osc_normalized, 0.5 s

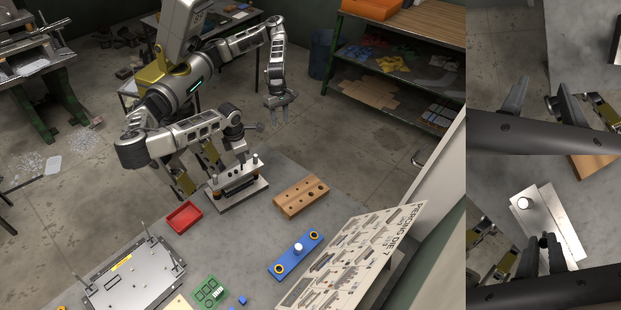R 391 -159 168, 12 13 -98, 72 -70 0, 14. L 423 117 143, 21 -14 -97, -57 -82 -1, 43. Base. Camera 721 -782 935, -35 59 -73, 88 47 -3

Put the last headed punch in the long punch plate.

[0.000, 0.001, -0.099, 0.000, 0.000, 0.000, 0.88, 0.000, 0.000, 0.000, 0.000, 0.000, 0.000, 0.22, 0.000, 0.000, 0.000]
